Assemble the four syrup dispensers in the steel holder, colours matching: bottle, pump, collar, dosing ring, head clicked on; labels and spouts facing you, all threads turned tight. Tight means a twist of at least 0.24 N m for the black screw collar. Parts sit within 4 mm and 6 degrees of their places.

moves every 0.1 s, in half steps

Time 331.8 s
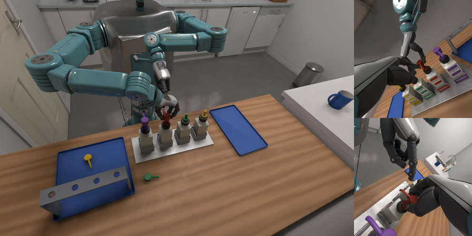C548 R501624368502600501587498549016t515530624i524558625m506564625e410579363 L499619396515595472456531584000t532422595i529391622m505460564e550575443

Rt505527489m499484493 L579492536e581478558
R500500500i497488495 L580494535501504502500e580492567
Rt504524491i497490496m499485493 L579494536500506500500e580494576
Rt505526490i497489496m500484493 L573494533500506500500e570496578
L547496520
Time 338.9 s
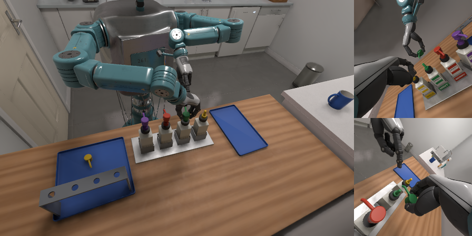C548 R520616366500600500588500548018t516531624i524564625m507564625e431574366 L519617405513595472460531586000t532422595i529390622m505460564e572572464

R513494549500472500500t500512497i499495499m499493498e526498507
R507502529503484501500t500511497m500494498e515502505
R504504522503488501500e514504503
hold
hold
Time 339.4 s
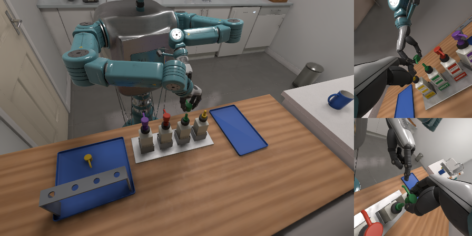C548 R522616374500600501579500562019t515531624i524564625m506565625e436574367 L519617405513595472460531586000t532422595i529390622m505460564e572572464

R500500500
hold
R500504500t500513496i499494498m499492497 L497500499500498500500
R499522498t501515496i499493498 L484504487499486498500
R497540499 L466506475499472496500e435486429
R497538497m500491497 L455506468497466497500e415478420
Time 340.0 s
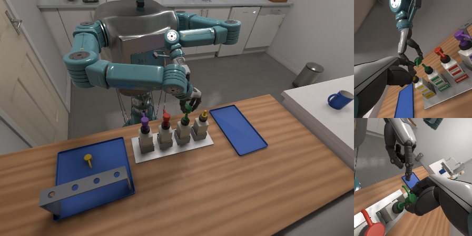C548 R522620374500600501579500562018t515531624i524564625m506565625e435576367 L516618402517595473451532581000t532422595i529390622m505460564e566571456

R497524499 L454504471497464497500e412474429
R500516500 L459506471497464497500e407482438
R500512500 L460506471496464495500e410490447
L467508470496466495500e419494459
R500508500t501517495i499492498m500491496 L477510470497468497500e428490470
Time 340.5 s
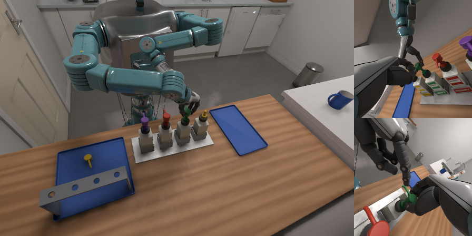C548 R522624374500600501579500562018t515531624i524564625m506564625e435578366 L506619395528593477429536560000t532422595i529390622m505460564e542567441

R500508500t501519493i499491497m500489495 L501512470497480499500e466504485
Rt501521492i499490497 L517514467e503520497
L531516470e522532502
Rt501521493 L533514474e526530505
L525512482e524524506
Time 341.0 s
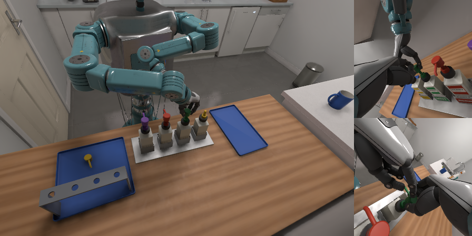C548 R522624374500600501579500562017t515531624i524564625m506564625e435578366 L510623387531593479424537553000t532422595i529390622m505460564e540572439

L517506489e514520503
L509504494
hold
hold
hold
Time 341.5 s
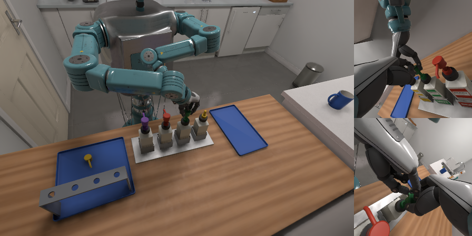C548 R522624374500600501579500562017t515531624i524563625m506564625e435578366 L512624385531593479424537553000t532422595i529390622m505460564e542574440

R500506500499492498500t503526490i497488496m499486494 L500506500
R498506501498486494500t503528489i497487496 L500512500e502518499
R497508499m499485494 L500516500e504528499
R499508498i498486496 L500516500i500499499
R500510500 L498518501i499501500
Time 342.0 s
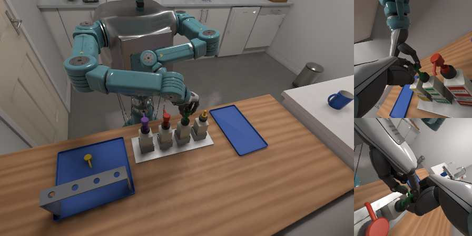C548 R522624374503600500575498566017t515532624i523564625m505564625e435580366 L512626386531592478424538553000t532422595i530386620m505460564e543578439

R500512500 L498520501i499504501
L500520500i499505502
R502514499 L500522500
R502514499 L501524502i499510504
R500516500 L501524502i499512505
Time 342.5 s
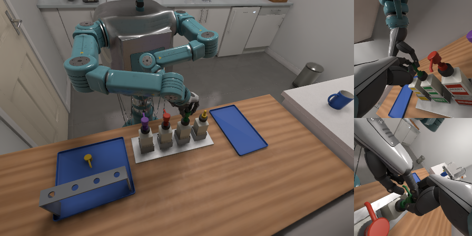C548 R522625374503600500575498566017t515531624i523563625m505563625e435580366 L511629386533591476425540552000t532422595i529380616m505460564e542580439

L502524499i499515506
R501516497 L502526499i499517507
Li499519508
Li498520508
Li498522508
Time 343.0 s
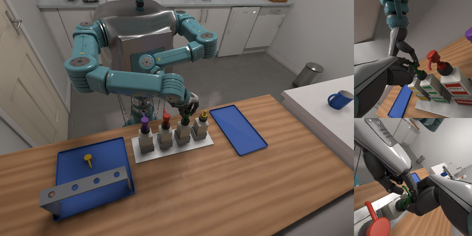C548 R522625374503600500575498566017t515531624i523563625m505563625e435581366 L511630386533591475425542551000t532422595i530380616m505460564e541581438

Li498523509
L504516499i498524509
R502506499 L504504499i497525509
R502502499 L503492501i497525509e506484504
R502500499 L499482503i498522507e503474503
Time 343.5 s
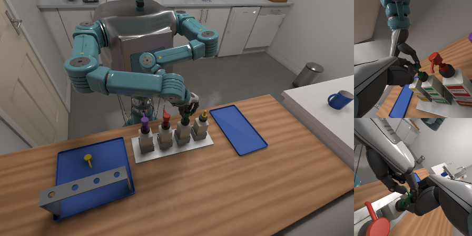C548 R522625374503600500575498566017t515531624i524563625m505563625e435580366 L511628386533591476425541552000t532422595i529387620m505460564e542579439

R500498500 L492476507i498521506e496468501
L476476516i498518504e484462498
R501498497 L465478527503502503500i499510501e475454497
R499496498t501522492i499489496m501490495 L477480535503508501500i501490497e496458506
R500496500t500520493i499491496m501491496 L500480539503516501500i502483496
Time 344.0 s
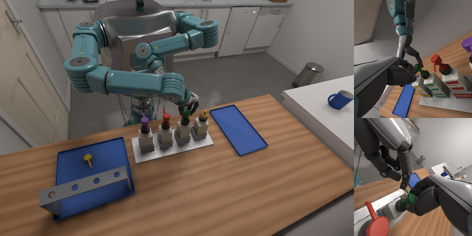C548 R522625374503600500575498566017t515531624i524563625m506563625e435580366 L506621392530593477426538556000t532422595i528402625m505460564e539569439

L536486537503526503500e567464540
Ri498491497m500490496 L565490534506534504500i500492498e593452566
L578492534508538503500e605456585
R500498500 L578492534506538504500i500498499e609474601
L578492534506538504500e605498613
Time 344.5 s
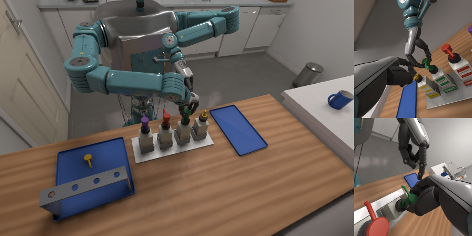C548 R522625374503600500575498566017t515531624i524563625m506564625e435580366 L523619401519595474447532579000t532422595i529390622m505460564e563559457

Rt501520494 L578492534506538504500e603512631
L578494534506538504500
L578494534506536504500
Rt502520493 L580494533505536502500
L575492531505536502500
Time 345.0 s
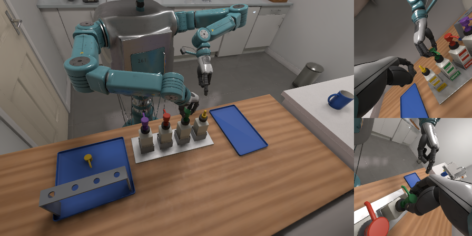C548 R522625374503600500575498566018t515531624i524563625m507564625e435580366 L544617410507596474477527594000t532422595i529390621m505460564e584564494

L546494518503524501500
L516498507501508502500
hold
hold
hold
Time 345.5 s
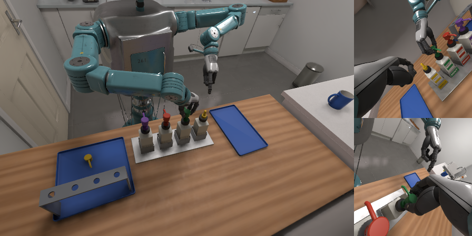C548 R522625374503600500575498566017t515531624i524563625m507564625e435580366 L547616412504597475483526595000t532422595i529390621m505460564e586566505

R500502500501510504500
R499506498502520506500t501515495i499493498m499492497
R499504498500516504500t500505499i500497499m500497499
R498498501t500499500i500501500m500501500
Ri500502500
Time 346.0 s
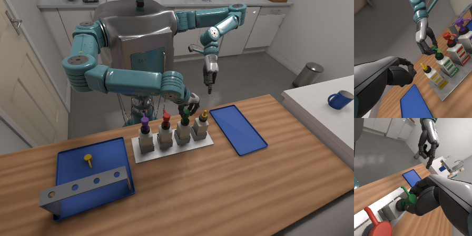C548 R522625374500600500581500559021t514529625i525564625m506565625e434579366 L547616412505597475483526595000t532422595i529390621m505460564e586566505

R499498498t501499500i500502500m500502500
R500496500t501498500i500503500m500502500
R500494500t501494500i500506500m500506500
R500482500501488497500t500489499i499510500m500509500
R497468499500484496500t500492500i499508500m500507500
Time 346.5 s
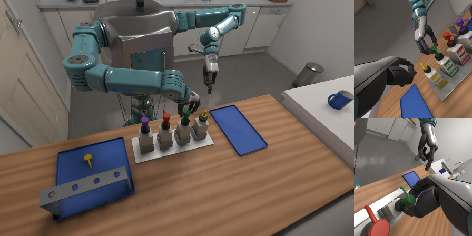C548 R522622373501600500578499563037t515521624i524573625m506573625e434578366 L547616412505597475483526595000t532422595i529390621m505460564e586566505

R484450493499508496500t500496500i499503500m500502500
R466436484499540498500t500502500i500497500m500498500e438454490
R443444475500558500500t500508499i500498500e408446491
R425466469501564502500t500502500
R420486467501566502500t500504499i500499500m500498499
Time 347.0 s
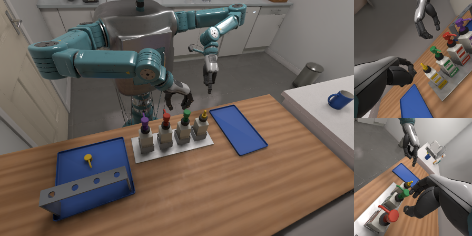C548 R508610368501600499597499526034t515523624i524573625m506573625e417569365 L547616412504597475483526595000t532422595i529390621m505460564e586566505

R418498466502566499500t500498500m500499500
R418506468502566499500
R418512468501564502500
R419518470501564502500e422496520
R419524470501566502500e431500521
